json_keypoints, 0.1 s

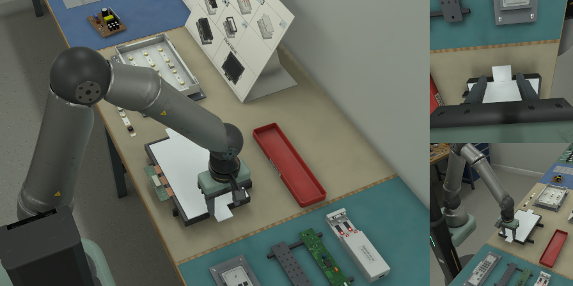R 44 -404 90, 1 0 -100, 0 100 0, 54. Base. Camera -701 -29 1220, 61 -29 -74, -43 -90 0
{"arm": {"points": [42.4, -403.8, 210.5, 43.8, -441.5, 90.6, 43.4, -367.0, 90.3]}, "base": [0.0, 0.0, 0.000]}

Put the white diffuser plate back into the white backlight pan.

{"arm": {"points": [41.4, -404.4, 210.4, 42.0, -441.7, 90.4, 41.8, -367.2, 90.4]}, "base": [0.1, 0.0, 0.000]}
